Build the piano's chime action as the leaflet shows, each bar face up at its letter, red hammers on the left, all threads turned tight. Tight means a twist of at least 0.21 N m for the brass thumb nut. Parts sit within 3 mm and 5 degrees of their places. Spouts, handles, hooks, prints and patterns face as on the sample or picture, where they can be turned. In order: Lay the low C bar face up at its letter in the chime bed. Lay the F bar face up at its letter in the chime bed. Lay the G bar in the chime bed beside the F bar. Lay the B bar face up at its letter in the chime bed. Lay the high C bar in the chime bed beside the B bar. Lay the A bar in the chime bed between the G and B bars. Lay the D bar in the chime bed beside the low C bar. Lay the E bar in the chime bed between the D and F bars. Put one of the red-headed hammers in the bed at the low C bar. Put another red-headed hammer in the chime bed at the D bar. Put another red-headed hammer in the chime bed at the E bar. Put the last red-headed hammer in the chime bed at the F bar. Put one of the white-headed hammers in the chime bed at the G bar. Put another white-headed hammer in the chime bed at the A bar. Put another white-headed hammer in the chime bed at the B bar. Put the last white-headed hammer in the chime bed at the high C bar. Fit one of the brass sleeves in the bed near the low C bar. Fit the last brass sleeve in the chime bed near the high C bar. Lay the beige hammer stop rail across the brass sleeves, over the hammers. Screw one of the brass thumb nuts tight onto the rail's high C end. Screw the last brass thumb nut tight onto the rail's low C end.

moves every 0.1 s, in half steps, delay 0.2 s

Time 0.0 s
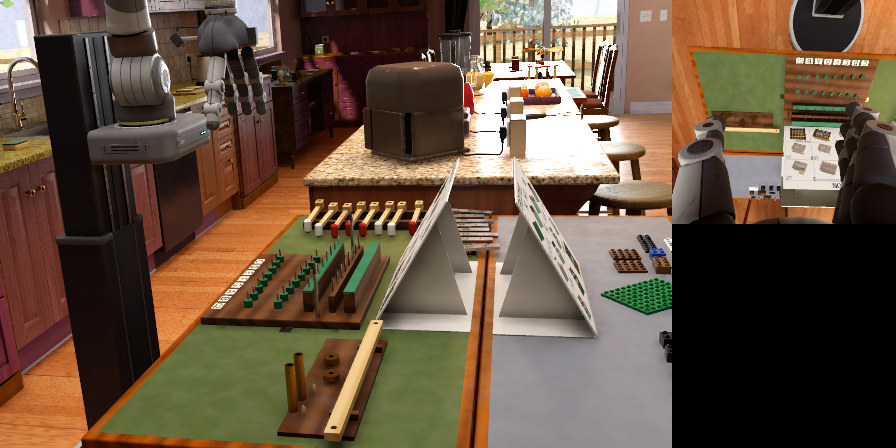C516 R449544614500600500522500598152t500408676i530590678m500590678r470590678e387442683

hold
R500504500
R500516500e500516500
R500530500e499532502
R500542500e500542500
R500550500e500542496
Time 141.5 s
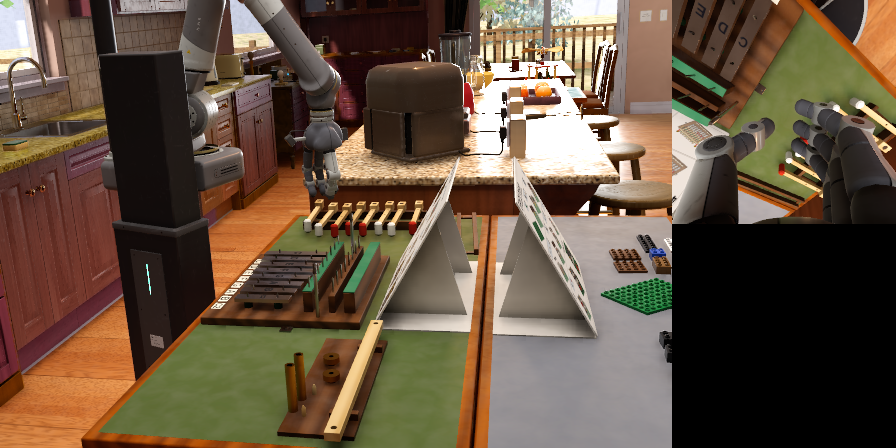C516 R489612736500600500461500592024t500475675i530523678m500523678r470522678e427469753

B500500556
B500500548
B500500538
R501498498 B500500529
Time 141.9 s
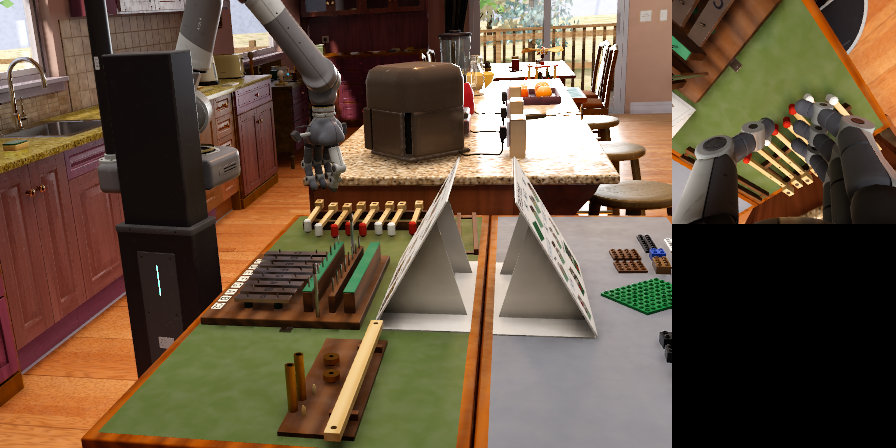C516 R489612754500600500444500583024t500475675i530523678m500523678r470522678e425469760

B500500518
R501500498 B500500508
B494500501
B484500499
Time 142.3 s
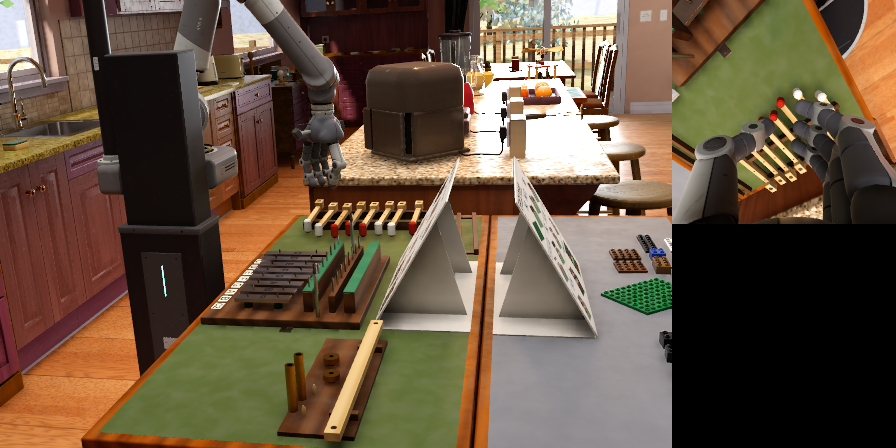C516 R488612761500600500438500579024t500475675i530523678m500523678r470522678e423469763

B471500499
B460500500
B450500500
B444500500
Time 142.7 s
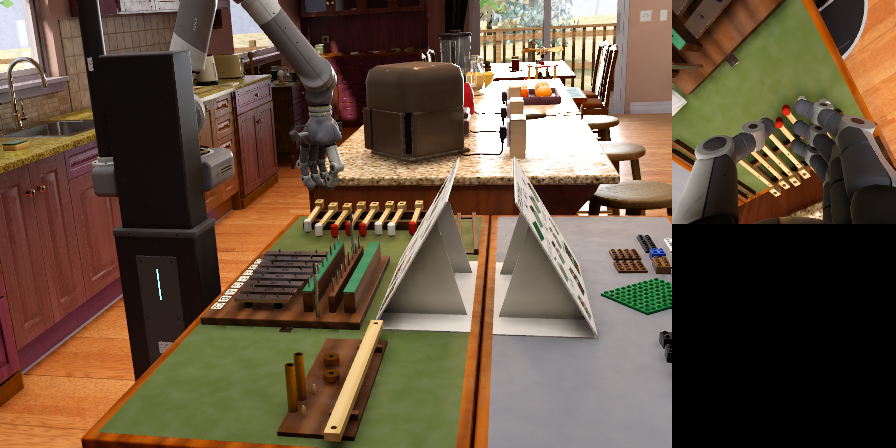C516 R486612752500600500438500579024t500475675i530523678m500523678r470522678e421469756

B439500499
B437500500
B437500500
B441500500
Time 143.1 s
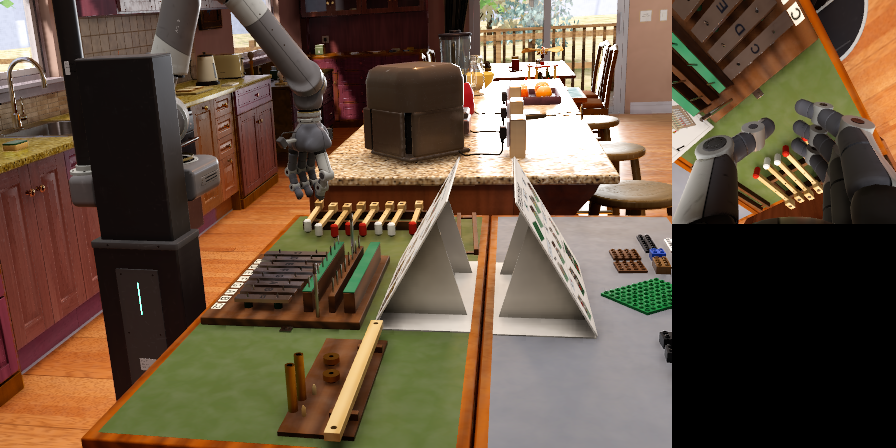C516 R478612724500600500438500579024t500475675i530523678m500523678r470522678e413469726

B447500500
B455500500
B464500500
B476500500
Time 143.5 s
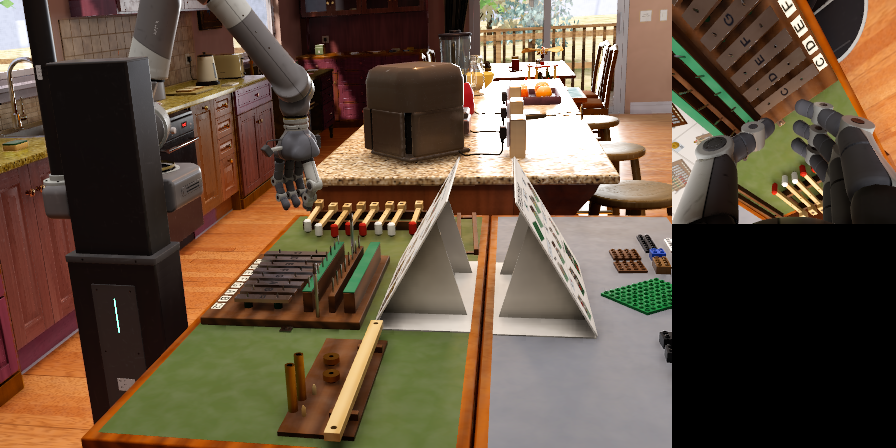C516 R472612701500600500438500579024t500475675i530523678m500523678r470522678e407469703

B488500500
B497500496
B501500489
B501500478
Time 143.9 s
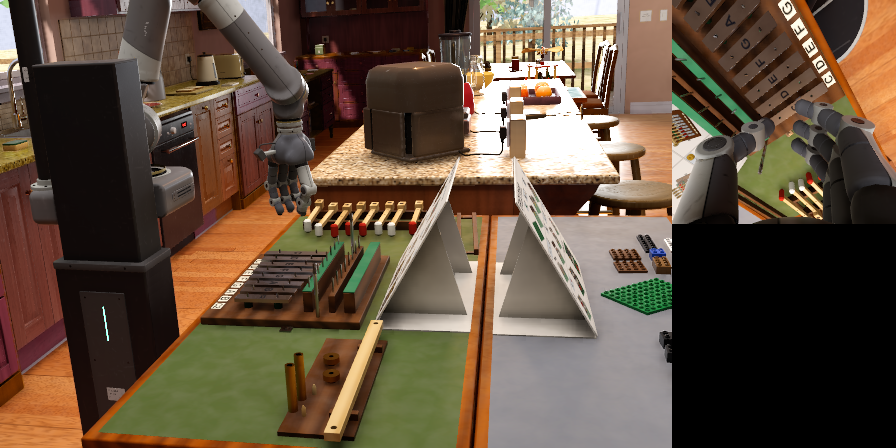C516 R471612695500600500438500579024t500475675i530523678m500523678r470522678e406469697

R499500497 B500500468
B500500459
B500500451
B500500442
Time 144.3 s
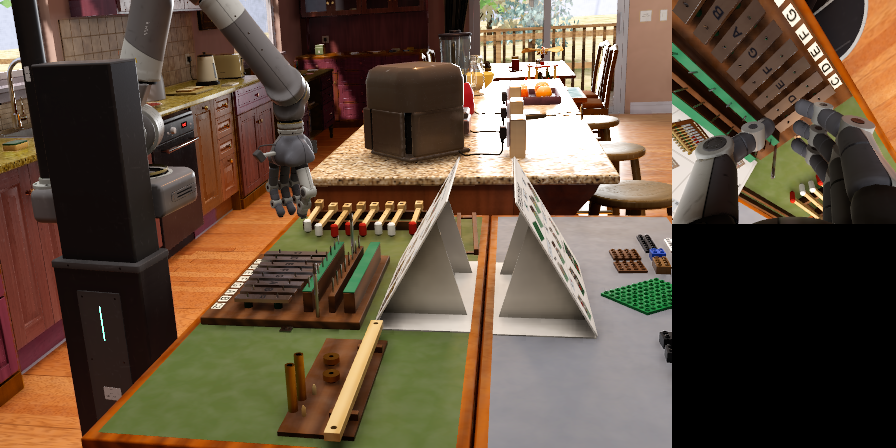C516 R471612688500600500444500583024t500475675i530523678m500523678r470522678e407469695

R501500498 B500500436
B500500430
B500500426
B500500423
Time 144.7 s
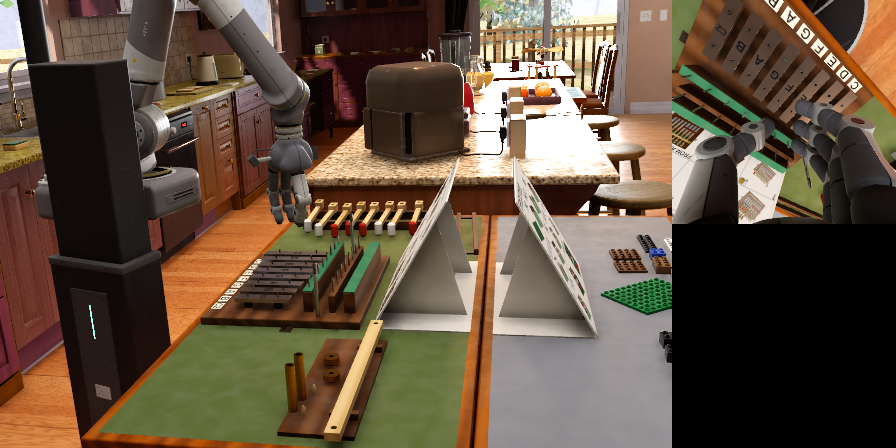C516 R471612670500600500460500592024t500475675i530523678m500523678r470522678e409469690

B500500422
B500500421
B500500422
B500500424
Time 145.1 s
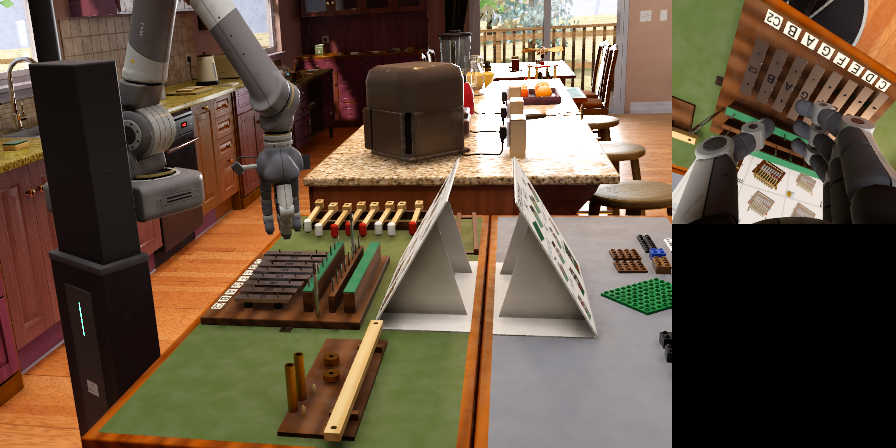C516 R465612645500600500486500599024t500475675i530523678m500523678r470522678e410469680

B500500427
B500500432
B500500439
B500500446
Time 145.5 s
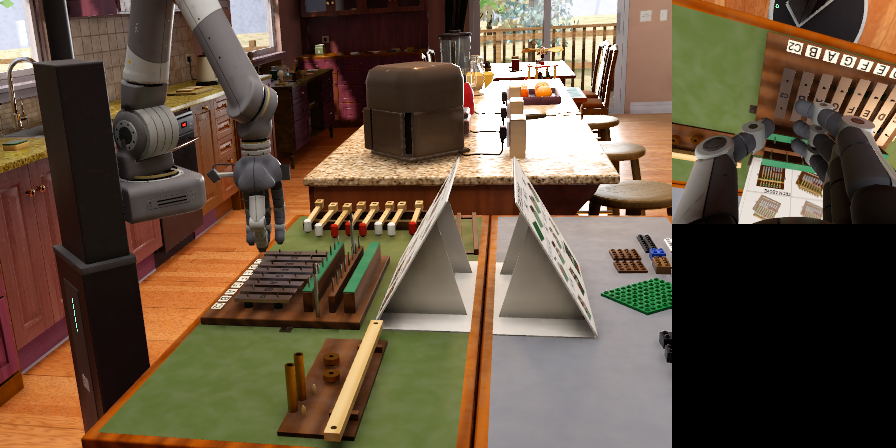C516 R455612626500600500509500600024t500475675i530523678m500523678r470522678e409469672

B500500454
B500500463
B500500473
B500500483
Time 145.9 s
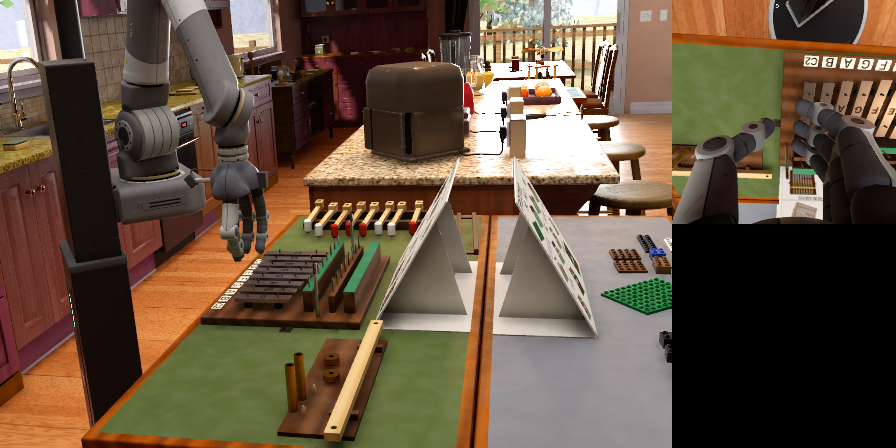C516 R447612616500600500522500598024t500475675i530523678m500523678r470522678e408469668

R501500503 B500500493
hold
hold
hold
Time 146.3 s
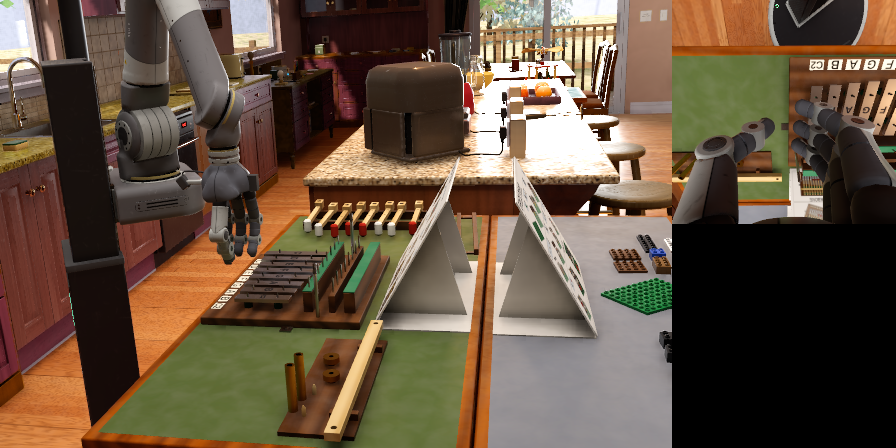C516 R444612613500600500526500597024t500475675i530523678m500523678r470522678e407469666

R506492506500498500500t500502500i500497500m500497500r500497500
R513482517500492500500t500501500i500499500m500498500r500499500
R531480538500484500500t500506498i500496499m500496499r500497499
R550484558500476500500t500501500i500499500m500499500r500500501
